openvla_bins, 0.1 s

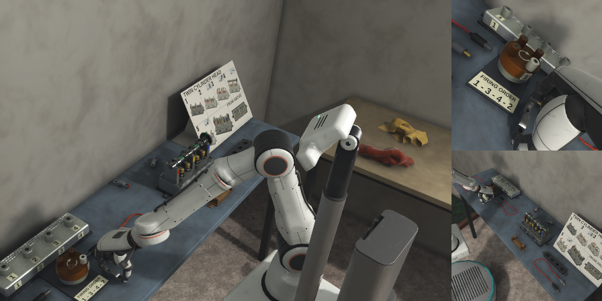R -353 389 1600, -8 81 59, -86 -35 36, 32, tips 22 30 176, 21 105 178, 9 62 100, -14 57 90, -30 56 81. Base. Camera 2146, 9 -80 -59

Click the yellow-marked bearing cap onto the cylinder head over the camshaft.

129 119 125 128 129 129 31 128 129 127 128 127 128 128 128 127 128 128 127 128 128 128 128 128 128
